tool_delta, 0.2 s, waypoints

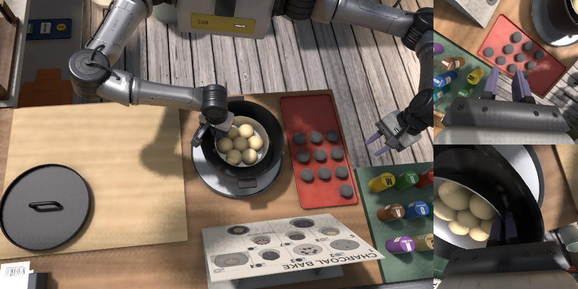R 64 969 431, 12 99 -6, -90 13 41, 5. L 498 832 337, -35 91 -21, -52 0 86, 28. Base. Camera 1075, 6 93 37, 100 -6 0

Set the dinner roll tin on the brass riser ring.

R500500499499500500495 L500500500 B500500500
